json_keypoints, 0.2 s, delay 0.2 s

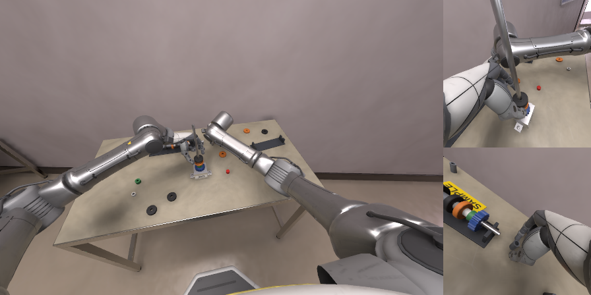R 794 -81 779, -1 9 -100, 100 10 0, 16, tips 15 28 134, 16 74 135, 7 47 80, -11 44 71. L 588 4 893, -29 -31 -91, -72 69 0, 31, tips 13 -18 134, 16 -83 135, 7 -47 80, -11 -44 71. Base. Camera 136 -14 1402, 68 -13 -72, -19 -98 0
{"right": {"points": [795.7, -91.4, 898.6, 776.5, -82.3, 779.2, 811.9, -78.9, 779.1], "thumb": [14.9, 28.5, 134.0], "index": [16.5, 73.6, 135.2], "middle": [6.6, 46.9, 79.9], "ring": [-10.9, 43.7, 71.2]}, "left": {"points": [622.6, 40.8, 1001.6, 569.2, 21.6, 892.8, 606.1, -13.9, 893.1], "thumb": [13.2, -18.1, 134.4], "index": [15.8, -83.5, 135.4], "middle": [6.9, -47.3, 80.2], "ring": [-11.1, -43.7, 71.0]}, "base": [0.0, 0.0, 0.000]}

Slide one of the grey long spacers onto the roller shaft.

{"right": {"points": [795.1, -91.0, 894.0, 776.4, -81.8, 774.6, 811.3, -78.4, 774.5], "thumb": [14.8, 29.1, 134.1], "index": [16.3, 73.1, 135.1], "middle": [6.3, 46.4, 79.5], "ring": [-10.9, 43.7, 70.4]}, "left": {"points": [622.4, 40.7, 1001.7, 569.2, 21.3, 892.9, 605.7, -13.8, 893.2], "thumb": [12.6, -18.3, 134.4], "index": [15.8, -83.7, 135.4], "middle": [6.9, -47.4, 80.4], "ring": [-11.2, -43.4, 70.3]}, "base": [0.1, 0.2, 0.000]}
